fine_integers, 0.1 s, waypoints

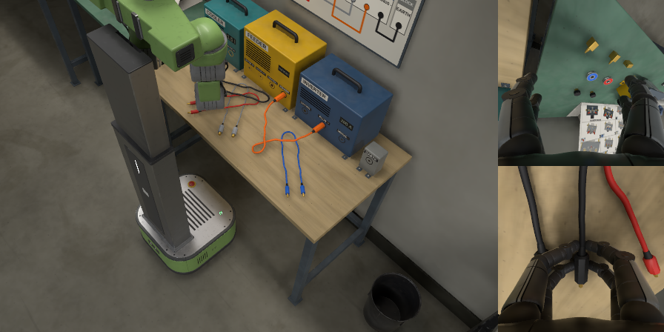R 356 187 837, 1 0 -100, -88 -48 -1, 5, tips 19 -8 146, 18 13 146, -18 17 146, -18 -16 145. L 340 564 969, 27 38 -88, -47 85 23, 126, tips 18 74 147, 18 -74 147, -18 -74 147, -18 74 147. Base. Camera -579 -1094 2337, 41 43 -81, 74 -68 1
35607,18723,83710,-27002,16002,-94,457,1878,-784,14583,1842,1273,14550,-1842,1652,14592,-1842,-1577,14502,33951,56409,96899,-6134,26740,4585,12610,1842,7400,14657,1842,-7405,14655,-1842,-7403,14656,-1842,7406,14655,0,0,0

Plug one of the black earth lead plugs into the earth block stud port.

35430,18850,87546,-26995,16003,-86,0,1884,2192,12644,1842,-2822,11698,-1842,-2594,11835,-1842,2406,11963,33878,56368,96949,-6203,26717,4588,12610,1842,7400,14657,1842,-7408,14653,-1842,-7408,14653,-1842,7408,14653,-34,-1,-4
